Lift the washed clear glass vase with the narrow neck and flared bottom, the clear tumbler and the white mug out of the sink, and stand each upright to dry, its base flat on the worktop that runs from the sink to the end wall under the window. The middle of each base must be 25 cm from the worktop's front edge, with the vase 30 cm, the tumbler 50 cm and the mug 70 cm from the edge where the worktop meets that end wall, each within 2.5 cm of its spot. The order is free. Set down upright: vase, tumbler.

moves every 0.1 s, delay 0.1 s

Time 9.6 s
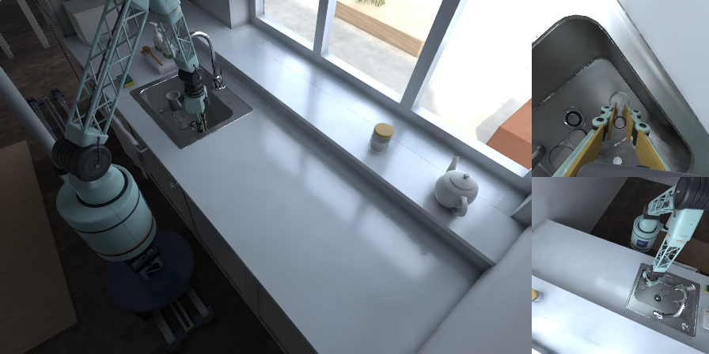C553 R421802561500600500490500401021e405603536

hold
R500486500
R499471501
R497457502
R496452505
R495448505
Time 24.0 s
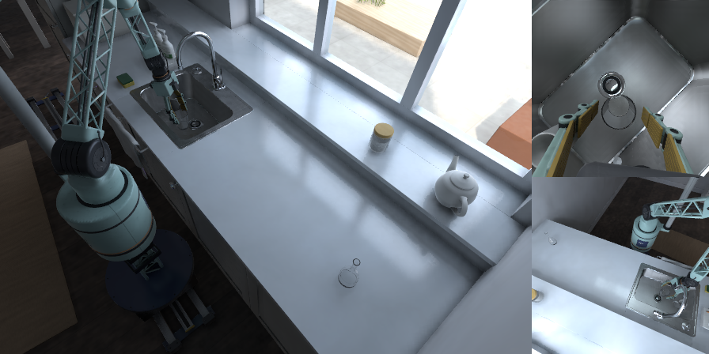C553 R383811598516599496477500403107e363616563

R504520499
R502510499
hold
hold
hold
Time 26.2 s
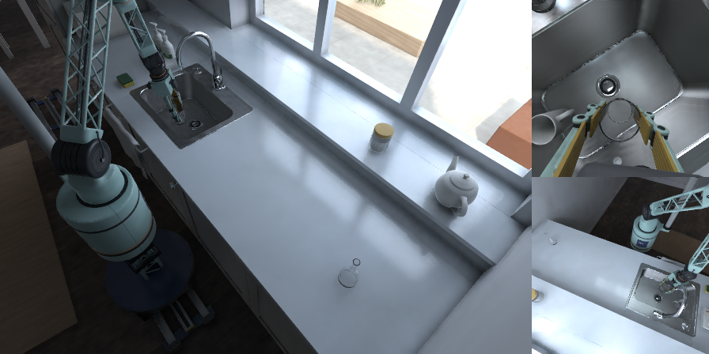C553 R385797588517599501500501400074e364603552

R514468464498485500500
R520466463498490500500
R524466464498494499500
R526469466498499499500
R527471469499502499500
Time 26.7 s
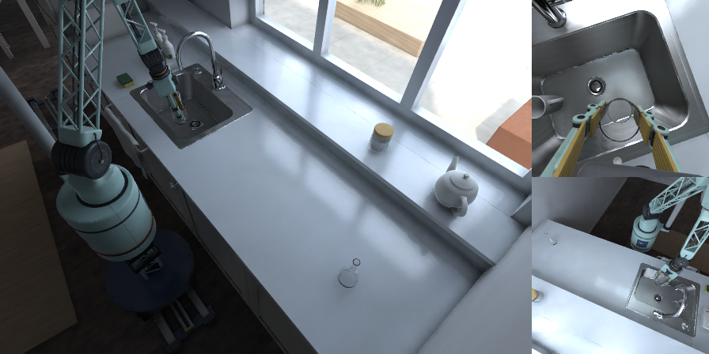C553 R395779569516599505521501402074e369585531

R526475473499504499500
R522480478498504499500
R513489489498503499500
hold
hold
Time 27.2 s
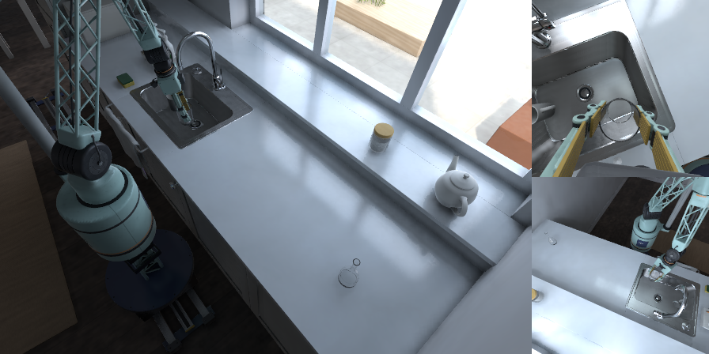C553 R405769558516599503517501401074e374576514

R500499500
R502498498
R510493490501502500500
R519486480500504501500
R529482470500505501500
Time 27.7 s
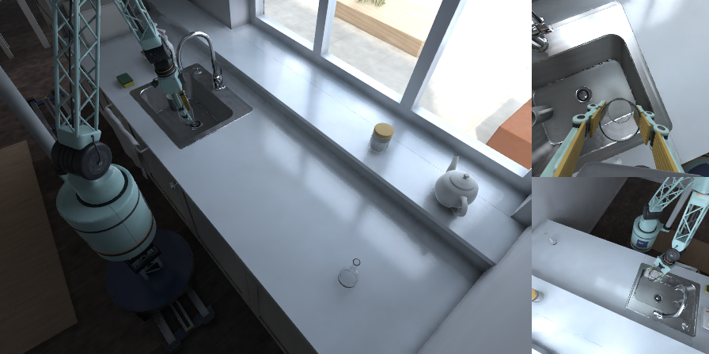C553 R408767556517598503515500401074e374576513

R534482463500505500500
R536485459499505499500
R536488457
R537493456498503498500
R537496455
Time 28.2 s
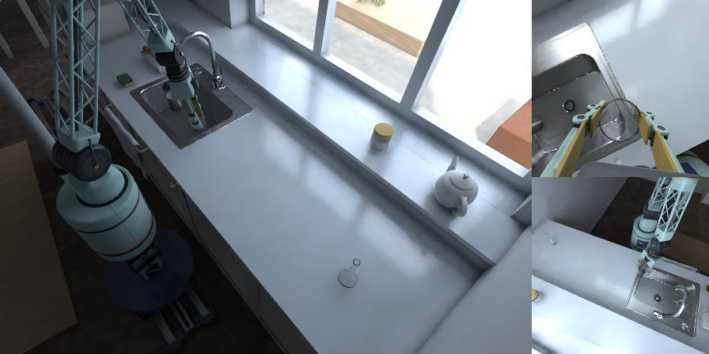C553 R426760535516599503508502400074e383569495

R536497455498502498500
R536499455497503499500
R536499456498503499500
R537499456498503499500
R537498456498503498500
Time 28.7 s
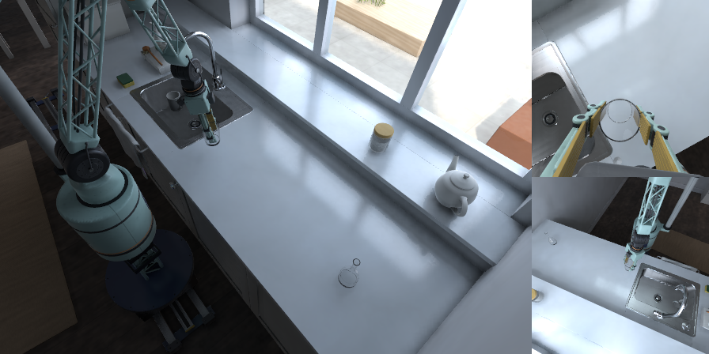C553 R445760511516599503504502400074e394568481

R538498457498503498500
R538497457497504499500
R539497456497504499500
R539498456498504499500
R539498456498504498500
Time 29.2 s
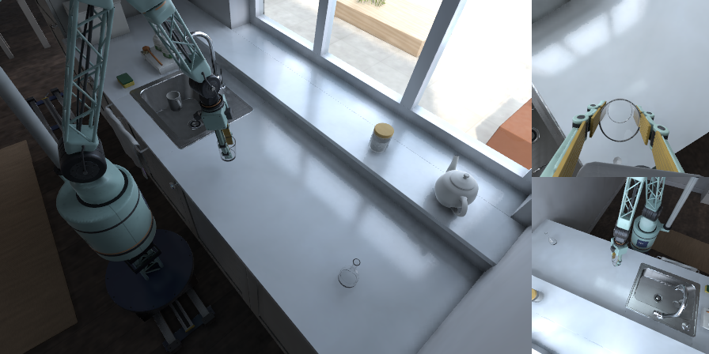C553 R465760487516599501498501400074e406569468

R538498456498503498500
R538498456498503499500
R538499455498503499500
R538499455498503499500
R539500455498503498500
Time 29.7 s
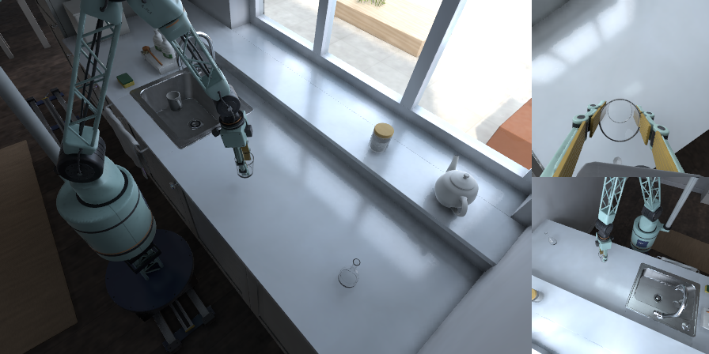C553 R485760464516599501492502400074e416572454

R538500455498503498500
R538500455498503498500
R537500455498503499500
R538501455498503499500
R538501455498503499500
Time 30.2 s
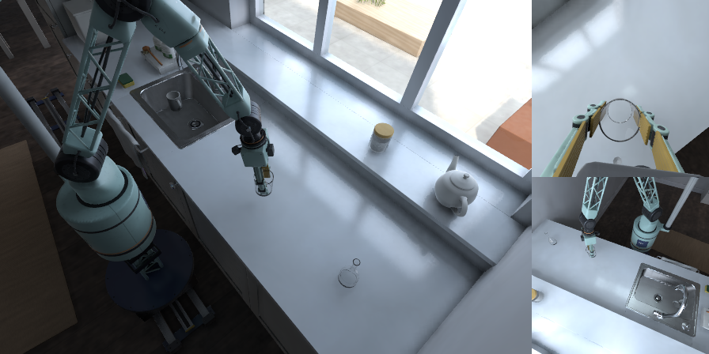C553 R505761440516599500488502401074e427577440

R538501455498503498500
R538501456498503498500
R538502456498503498500
R538502456498504498500
R537503456
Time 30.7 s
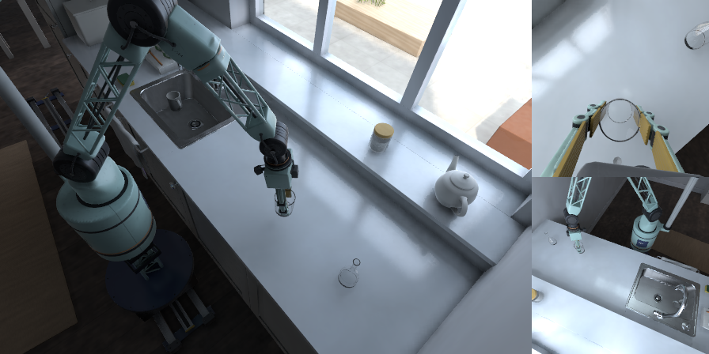C553 R525761417515599499482501402074e437584427

R537503456498503499500
R535505459498503498500
R531506464498503498500
R524508472
R518509480
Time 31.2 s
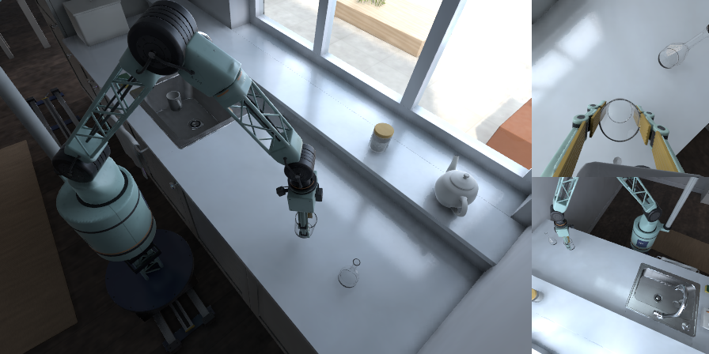C553 R542764395515599497477501403074e448594415

R510506489
R504502497499501499500
hold
hold
hold
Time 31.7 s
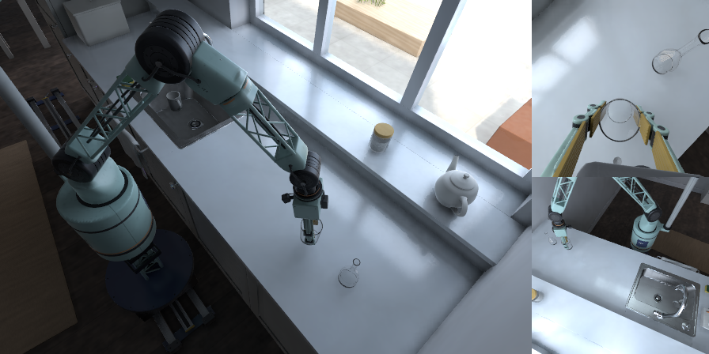C553 R546766391517599496476500403074e452598413

hold
R500506500
R500513500
R500516500
R500513500
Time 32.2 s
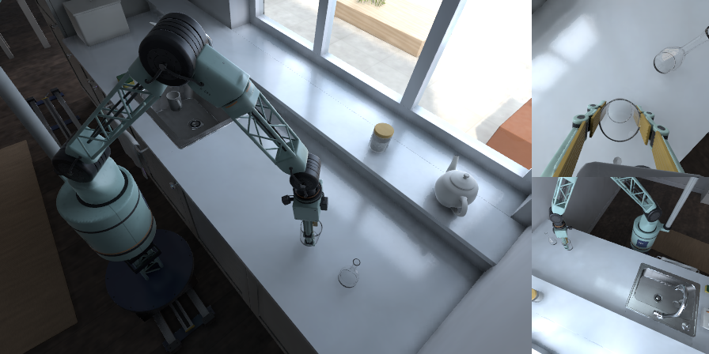C553 R546770391516599496476500403074e453600412

R500508500
R500505500
R500502500
hold
hold
